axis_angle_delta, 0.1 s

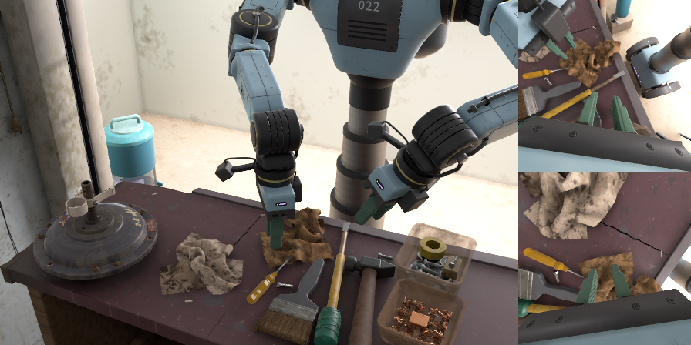R 583 -22 34, 0 0 -100, -83 -55 0, 26. L 534 134 94, -14 -46 -88, -85 51 -14, 26. Camera 1298 271 635, -78 -35 -52, -41 91 -1

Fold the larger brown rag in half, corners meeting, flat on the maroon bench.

right position: -0.2 -0.1 -0.7; rotation: 0.29 -0.65 0.71 0.7
left position: 0.0 0.0 0.0; rotation: 0.24 -0.65 -0.72 0.1
